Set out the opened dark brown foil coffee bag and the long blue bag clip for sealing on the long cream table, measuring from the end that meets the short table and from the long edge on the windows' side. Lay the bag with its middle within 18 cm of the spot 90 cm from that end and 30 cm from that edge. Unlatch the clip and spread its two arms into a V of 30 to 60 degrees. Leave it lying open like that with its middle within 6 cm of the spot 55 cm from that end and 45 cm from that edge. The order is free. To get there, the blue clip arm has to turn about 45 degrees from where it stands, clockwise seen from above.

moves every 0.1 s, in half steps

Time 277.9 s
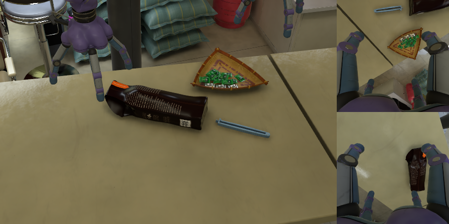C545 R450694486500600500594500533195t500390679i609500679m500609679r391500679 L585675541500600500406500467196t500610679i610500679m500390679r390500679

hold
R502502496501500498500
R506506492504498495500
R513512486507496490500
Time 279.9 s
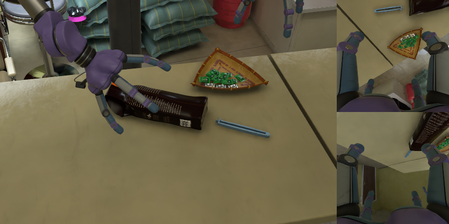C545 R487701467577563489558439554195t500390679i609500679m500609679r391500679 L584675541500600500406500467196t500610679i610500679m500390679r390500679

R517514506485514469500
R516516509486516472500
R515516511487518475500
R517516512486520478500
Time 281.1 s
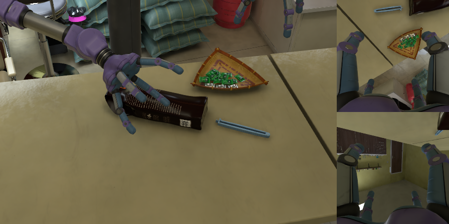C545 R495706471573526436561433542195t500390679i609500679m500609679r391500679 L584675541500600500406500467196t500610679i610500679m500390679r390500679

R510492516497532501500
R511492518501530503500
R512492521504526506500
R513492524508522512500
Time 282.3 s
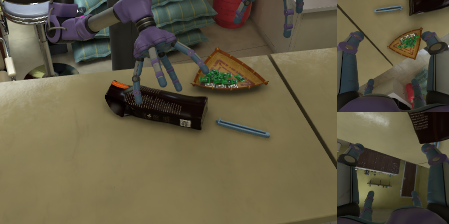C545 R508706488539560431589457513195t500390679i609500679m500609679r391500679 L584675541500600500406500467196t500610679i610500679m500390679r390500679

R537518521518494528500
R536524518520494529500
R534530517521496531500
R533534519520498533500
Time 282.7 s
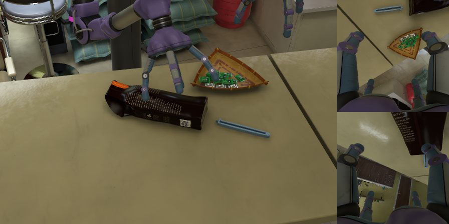C545 R515712492527577442596476513195t500390679i609500679m500610679r391500679 L584675541500600500406500467196t500610679i610500679m500390679r390500679

R533536519520498533500
R530534520520498533500
R528528521516500532500
R521520521514500528500
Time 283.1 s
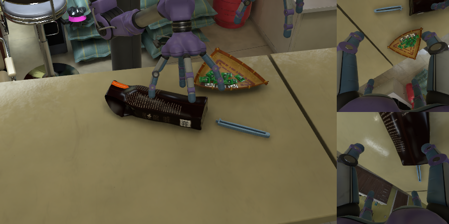C545 R521719497509588453599497512195t500390679i609500679m500610679r391500679 L585675541500600500406500467196t500610679i610500679m500390679r390500679

R516514518510498522500
R510508511505500513500
R504502506502500505500
hold
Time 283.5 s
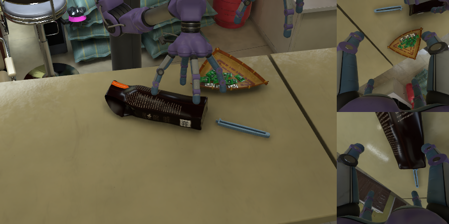C545 R522720499502590456599505513195t500390679i609500679m500610679r391500679 L585675541500600500406500467196t500610679i610500679m500390679r390500679

hold
hold
R500508500502500501500
R500518500503500503500
R501532503506500505500
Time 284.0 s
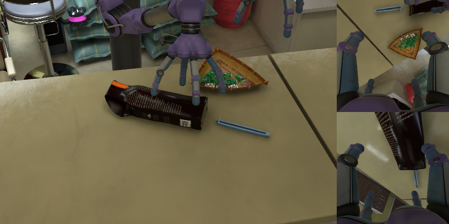C545 R522722499501590457599505513195t500390679i609500679m500610679r391500679 L585675541500600500406500467196t500610679i610500679m500390679r390500679

R502544505510500507500
R501558507514498508500
R499564506515498511500
R498564505515498511500
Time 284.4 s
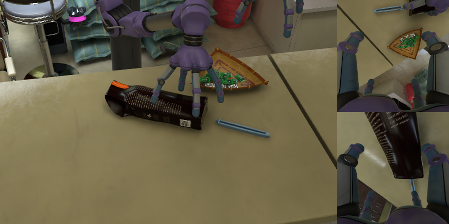C545 R522733501495594465598510514195t500390679i609500679m500610679r391500679 L585675541500600500406500467196t500610679i610500679m500390679r390500679

R497558501513500510500
R493550497510500507500
R488540492508500506500
R482528487
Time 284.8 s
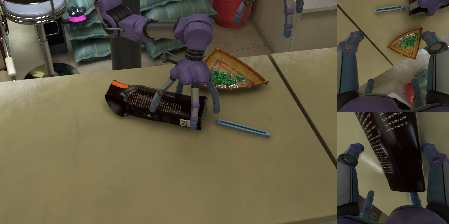C545 R520744501489596473598515516195t500390679i610500679m500610679r391500679 L584675541500600500406500467196t500610679i610500679m500390679r390500679

R477518483504500502500
R471510482
R469504482
R463500481500502500500
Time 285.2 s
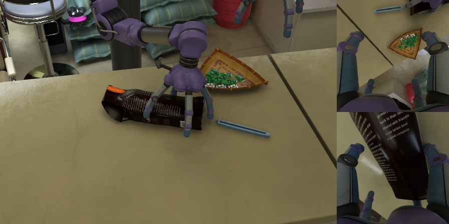C545 R515747497489596475597516516195t500390679i610500679m500610679r391500679 L585675541500600500406500467196t500610679i610500679m500390679r390500679

R454498481497502501500
R443498481497504503500
R435498479496504505500
R427496476496506505500
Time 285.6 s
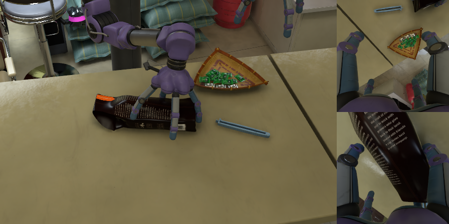C545 R503746493486595473598518513195t500390679i610500679m500610679r391500679 L585675541500600500406500467196t500610679i610500679m500390679r390500679

R421496475494506504500
R419496476493506506500
R420496477493506506500
R421496475495508506500
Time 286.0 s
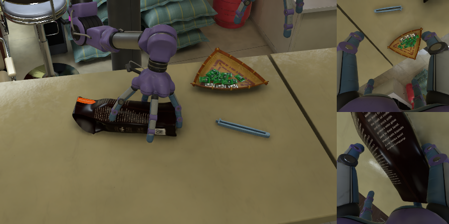C545 R487745488482593469597521507195t500390679i610500679m500610679r391500679 L585675541500600500406500467196t500610679i610500679m500390679r390500679

R420496477495508506500
R420496477495506506500
R419496476493506506500
R419496475493506506500m500499500
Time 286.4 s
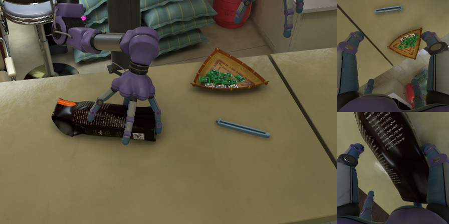C545 R470744483477591466597525502195t500390679i610500679m500610679r391500679 L585675541500600500406500467196t500610679i610500679m500390679r390500679

R420496477495508506500
R420496477495506506500
R420496477495506506500m500499501
R419496476495506506500
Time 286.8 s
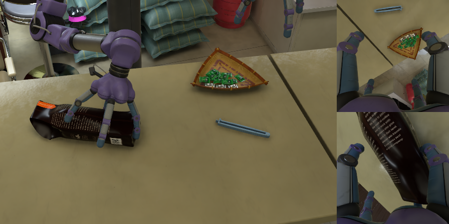C545 R453743478471588463595529496195t500390679i610500679m500610679r391500679 L585675541500600500406500467196t500610679i610500679m500390679r390500679

R420496477495508506500
R420496477495508506500
R421496475493506506500
R421496475494506504500
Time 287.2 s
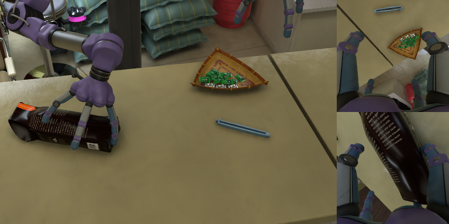C545 R436742473465585461594533489195t500390679i610500679m500610679r391500679 L585675541500600500406500467196t500610679i610500679m500390679r390500679

R424496479496506505500m500499500
R432496480498506505500
R442496483498504504500
R459494488
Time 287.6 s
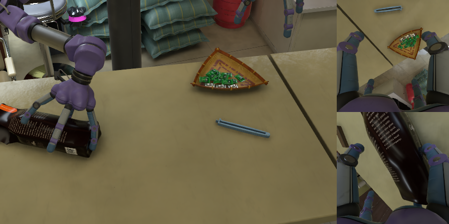C545 R421742469461583460592536485195t500390679i610500679m500609679r391500679 L585675541500600500406500467196t500610679i610500679m500390679r390500679

R476492494500502500500
R496488498m500501500
R513482501
R529468504
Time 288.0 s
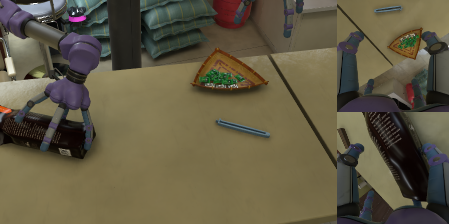C545 R419739469461583460592536484195t500390679i610500679m500610679r391500679 L584675541500600500406500467196t500610679i610500679m500390679r390500679

R542456504
R550444501
R556438497
R554440496
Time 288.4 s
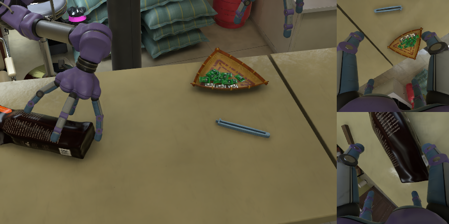C545 R429728469461583460592535484195t500390679i610500679m500610679r391500679 L584675541500600500406500467196t500610679i610500679m500390679r390500679

R547448497
R534462498
R521476498
R509490500
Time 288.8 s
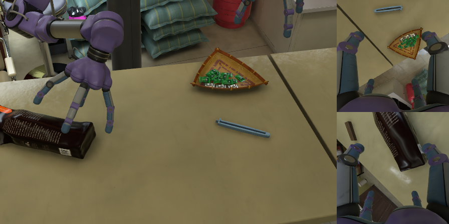C545 R437719468461583461592536484195t500390679i610500679m500610679r391500679 L585675541500600500406500467196t500610679i610500679m500390679r390500679

R504496500
hold
R500500500
hold
hold
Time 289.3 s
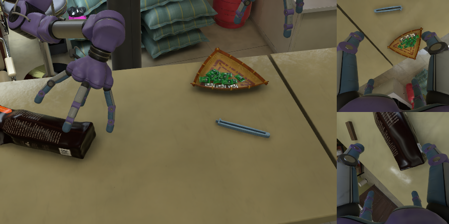C545 R437719468461583460592536484195t500390679i610500679m500610679r391500679 L584675541500600500406500467196t500610679i610500679m500390679r390500679

R510502502499502497500t500506500i494500500m500494500r506500500
R524504504501502494500t500512500i488500500m500487500r512500500
R548506506500502489500t500511500i488500500r511500500
R568508509500504485500t500509500i489500500m500490500r511500500
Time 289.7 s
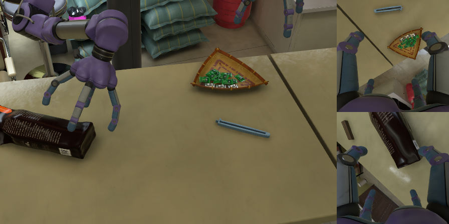C545 R442720469464585461593532483178t500401679i599500679m500599679r401500679 L584675541500600500406500467196t500610679i610500679m500390679r390500679

R588510514501506478500t500506500i489500500m500489500r511500500
R601512515502508477500t500505500i489500500m500489500r511500500
R605512515502506477500t500505500i489500500m500489500r511500500
R605512515502506477500t500507500i489500500m500489500r511500500
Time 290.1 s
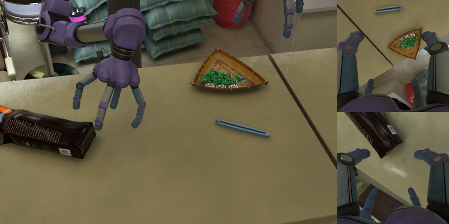C545 R463722472476590464596517478159t500408679i586500679m500587679r414500679 L585675541500600500406500467196t500610679i610500679m500390679r390500679

R604512516501506474500t500508500i488500500m500489500r511500500
R604512516501508474500t500508500i488500500m500489500r511500500
R604512516501506474500t500509500i488500500m500489500r511500500
R603512514501506474500t500509500i488500500m500489500r511500500
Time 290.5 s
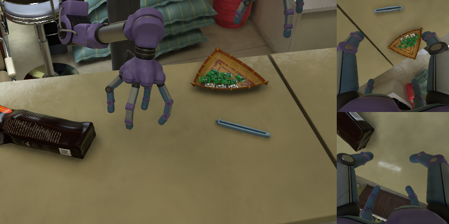C545 R486725475491594466596500473136t500418679i572500679m500574679r427500679 L585675541500600500406500467196t500610679i610500679m500390679r390500679

R603514514501506474500t500509500i488500500m500488500r512500500
R603514516501506474500t500509500i488500500m500488500r512500500
R603514516501506474500t500510500i488500500m500488500r512500500
R603514516501506474500t500511500i488500500m500487500r512500500
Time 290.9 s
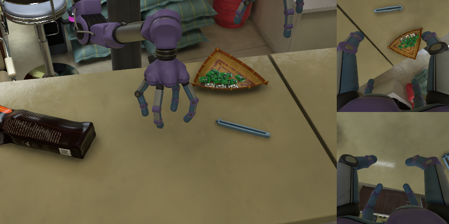C545 R508728478506594467593483468110t500430679i558500679m500560679r441500679 L585675541500600500406500467196t500610679i610500679m500390679r390500679

R603516514501506474500t500512500i488500500m500487500r513500500
R603518514501508474500t500512500i487500500m500487500r513500500
R603522516501508474500t500513500i487500500m500487500r513500500
R603522516500506471500t500513500i487500500m500487500r513500500
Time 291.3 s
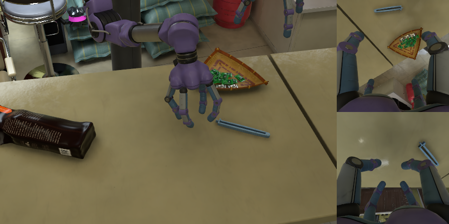C545 R530731481521592468587468463079t500445679i543500679m500544679r456500679 L585675541500600500406500467196t500610679i610500679m500390679r390500679

R601524515500506471500t500513500i487500500m500486500r513500500
R602524513500508471500t500513499i492500499m500488499r512500499
R602524513500508471500t500513499i494500499m500493499r507500499
R599524514502506472500t500513500i496500500m500496500r504500500
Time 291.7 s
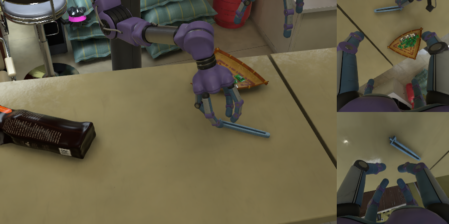C545 R553736484536587467577452458049t500462679i532500679m500530679r470500679 L585675541500600500406500467196t500610679i610500679m500390679r390500679

R589522512501506474500t500502499i494500498m500494498r506500498
R576518510499506478500t500510495i479500491m500480491r520500491
R553514509498504484500t500504499i495500498m500494498r505500498
R535510505500502489500t500513496i487500494m500487494r513500494
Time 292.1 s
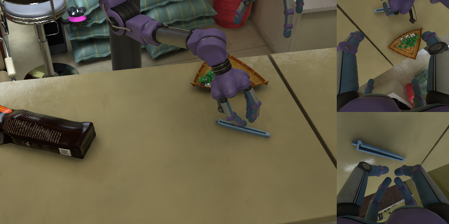C545 R570739486547581466567442455025t500473676i518500674m500517674r483500674 L585675541500600500406500467196t500610679i610500679m500390679r390500679

R515506500t500517493i483500489m500482489r517500489
Rt500497502i510500504m500511504r490500504
Ri516500508
Rt500488506
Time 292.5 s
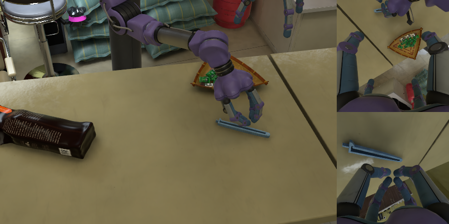C545 R572740486549580466566440454026t500475676i521500676m500521676r479500676 L584675541500600500406500467196t500610679i610500679m500390679r390500679

hold
R500502500t500499501
R499506502
R498512504
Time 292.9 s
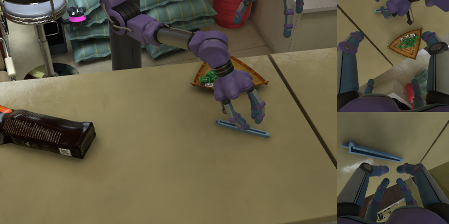C545 R572741486549580466566440454038t500471679i529500679m500529678r472500678 L585675541500600500406500467196t500610679i610500679m500390679r390500679

R499520506
R500526509
R500530511500502500500
R500528509
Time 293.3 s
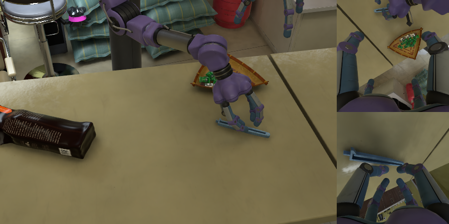C545 R572746488549580466566440454038t500471679i529500679m500529678r472500678 L585675541500600500406500467196t500610679i610500679m500390679r390500679

R499524506
R501518503
R499516502
R500516500t500496502
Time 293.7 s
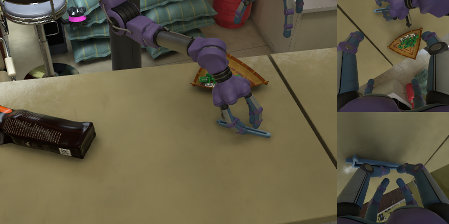C545 R572749489549580465565440454033t500476677i529500679m500529678r472500678 L584675541500600500406500467196t500610679i610500679m500390679r390500679

R498514499t500494503
R498512499t500492504
Rt500490505
Rt500489505
Rt500487505
Rt500486506
Rt500485506
Rt500485506
R496512500t500484506
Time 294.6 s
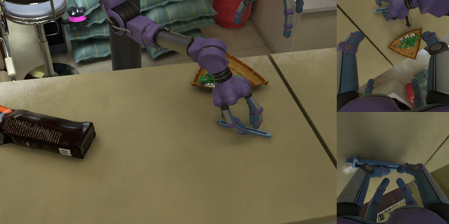C545 R572749489549580465565440454033t500476677i529500679m500529678r472500678 L584675541500600500406500467196t500610679i610500679m500390679r390500679

R488508497500502500500t500483507
R478508495t500483507
R462508487501506503500t500483506
R447510481501510503500
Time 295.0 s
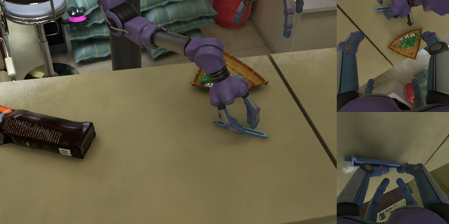C545 R568748488549580464564440452037t500472679i529500679m500529678r472500678 L584675541500600500406500467196t500610679i610500679m500390679r390500679

R436512477501512503500t500484505
R426514473503512503500
R425514473503512503500t500486505
R423514472503514503500
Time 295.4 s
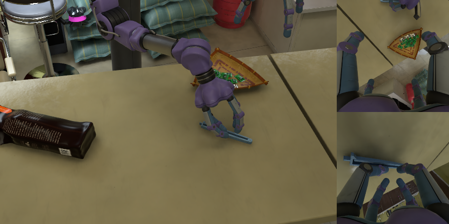C545 R555748482545581461560441446039t500470679i529500679m500529678r472500678 L585675541500600500406500467196t500610679i610500679m500390679r390500679

R423514472503514503500
R425516473503514503500t500487505
R425516473503514503500
R422516474503514503500t500487505
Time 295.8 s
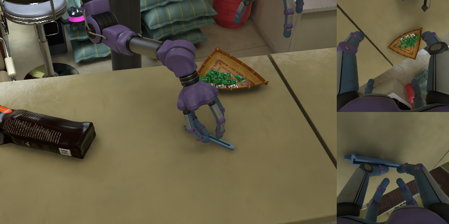C545 R540748477540582458555442439038t500471679i529500679m500529678r472500678 L585675541500600500406500467196t500610679i610500679m500390679r390500679

R423514472503514503500t500487505
R423514472503512503500
R423514472500512504500
R423514472500514504500t500488504
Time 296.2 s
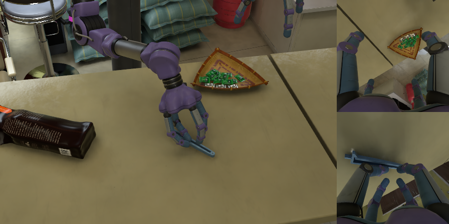C545 R524748471535583456550444434038t500471679i529500679m500529678r472500678 L585675541500600500406500467196t500610679i610500679m500390679r390500679

R425514473503514503500t500488504
R425514473503514503500
R423512472503514503500t500488504
R425512473503514503500
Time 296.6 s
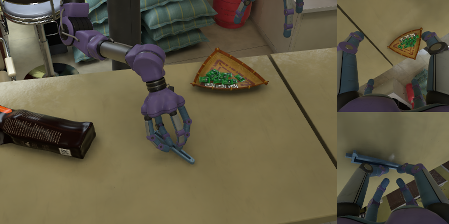C545 R509748466529584454544446428038t500471679i529500679m500529678r472500678 L584675541500600500406500467196t500610679i610500679m500390679r390500679

R430512475501512503500
R442512478501510503500t500489504
R456512485
R470512489501504503500
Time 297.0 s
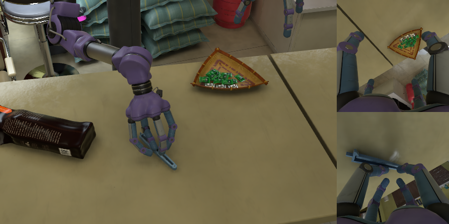C545 R497748461525585453539447425037t500472678i529500679m500529678r472500678 L585675541500600500406500467196t500610679i610500679m500390679r390500679

R483512494
hold
Rt500489505
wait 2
R496510498
R496508498
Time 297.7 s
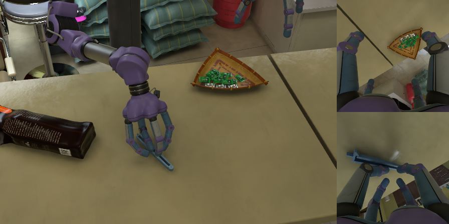C545 R496748461524585453538447424037t500472678i529500679m500529678r472500678 L585675541500600500406500467196t500610679i610500679m500390679r390500679

R496504498
R498498499
R497492501500500500500t500490503
R497486501t500492502
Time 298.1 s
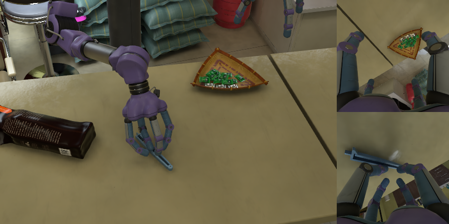C545 R495747461524585453538447424042t500467681i529500679m500529678r472500678 L585675541500600500406500467196t500610679i610500679m500390679r390500679

R501482503501498503500t500496501
R505478504502496505500t500502499
R508480510507490510500t500507498
R510486518509486513500t500508497
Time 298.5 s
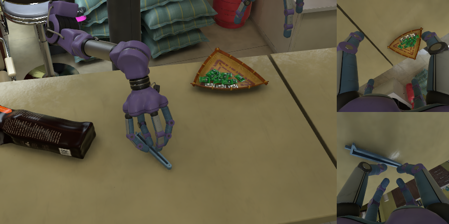C545 R496743462523587455543450425044t500465681i529500679m500529678r472500678 L585675541500600500406500467196t500610679i610500679m500390679r390500679

R513492524514482517500
R516496527515478520500
R518498528516476523500
R520498529518476523500
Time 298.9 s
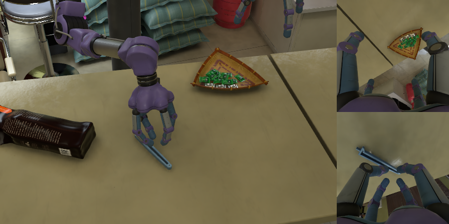C545 R499742468516593467560464428038t500471679i529500679m500529678r472500678 L584675541500600500406500467196t500610679i610500679m500390679r390500679

R520496529518476523500
R518498528516476523500
R516498527514478522500
R516498523511482518500
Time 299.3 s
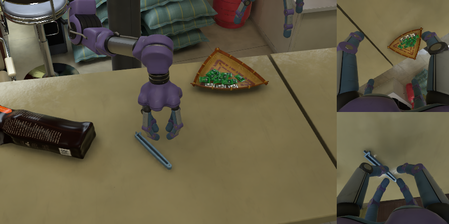C545 R502742474506598480576483437038t500471679i529500679m500529678r472500678 L584675541500600500406500467196t500610679i610500679m500390679r390500679

R510498516509486513500
R506500511507492510500
hold
hold
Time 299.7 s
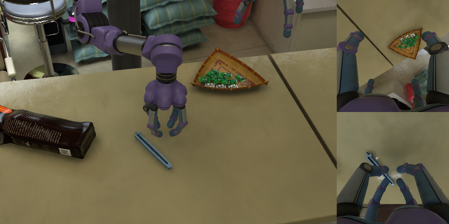C545 R504742477500599485581491442038t500471679i529500679m500529678r472500678 L585675541500600500406500467196t500610679i610500679m500390679r390500679

R500500500500500500500
hold
hold
R496502500
R491506500
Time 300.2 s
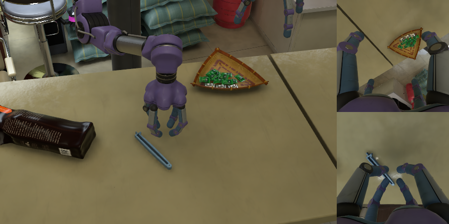C545 R503742477500599485581491442038t500471679i529500679m500529678r472500678 L585675541500600500406500467196t500610679i610500679m500390679r390500679

R486510502
R480514504
R475518506
R473520507
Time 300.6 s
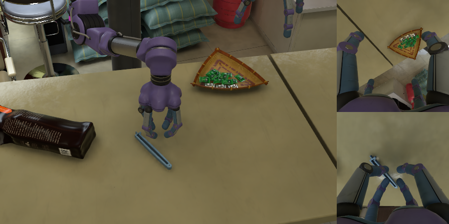C545 R499745478500599485581491442038t500471679i529500679m500529678r472500678 L585675541500600500406500467196t500610679i610500679m500390679r390500679

R474522508500502500500
R480520506
R488520503
R491520500
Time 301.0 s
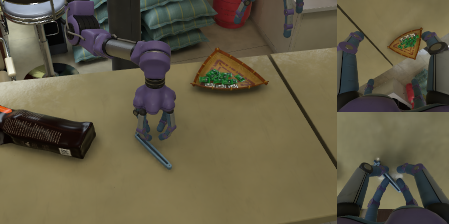C545 R495749479500599485580491441038t500471679i529500679m500529678r472500678 L585675541500600500406500467196t500610679i610500679m500390679r390500679

R496520500
R498518499
R502516501
R500514500
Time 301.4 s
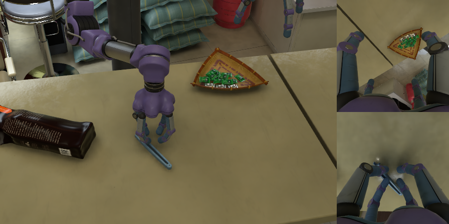C545 R495752479500599485580491441038t500471679i529500679m500529678r472500678 L584675541500600500406500467196t500610679i610500679m500390679r390500679

R502514501r499500501
R501516503
Rr497501503
hold
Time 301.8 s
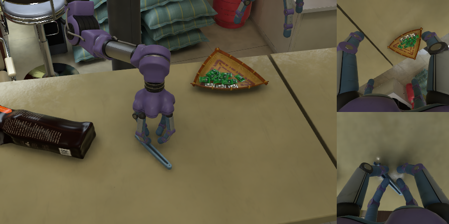C545 R495752479499599484580491441038t500471679i529500679m500529678r473500677 L584675541500600500406500467196t500610679i610500679m500390679r390500679

hold
Rt500486499
hold
Rt500485500
Rt500483501
